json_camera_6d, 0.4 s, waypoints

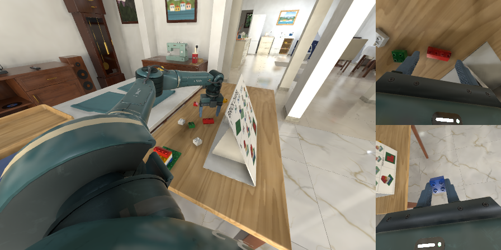R 540 138 61, 30 10 95, 92 25 -32, 30. L 119 -61 711, -2 73 68, 99 -6 9, 85. Base. Head 53 37. Camera 1199, 0 -80 -61
{"right": {"position": [0.540, 0.138, 0.061], "rotation": [0.263, -0.965, 0.014, 0.917, 0.246, -0.315], "gripper": 0.030}, "left": {"position": [0.119, -0.061, 0.711], "rotation": [-0.107, -0.678, 0.727, 0.994, -0.058, 0.092], "gripper": 0.085}, "base": [0.000, 0.000, 0.000], "head": [0.930, 0.651]}

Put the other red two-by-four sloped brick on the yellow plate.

{"right": {"position": [0.540, 0.138, 0.061], "rotation": [0.263, -0.965, 0.013, 0.917, 0.245, -0.315], "gripper": 0.019}, "left": {"position": [0.121, -0.030, 0.734], "rotation": [-0.107, -0.678, 0.728, 0.994, -0.059, 0.091], "gripper": 0.085}, "base": [0.000, 0.000, 0.000], "head": [0.930, 0.651]}
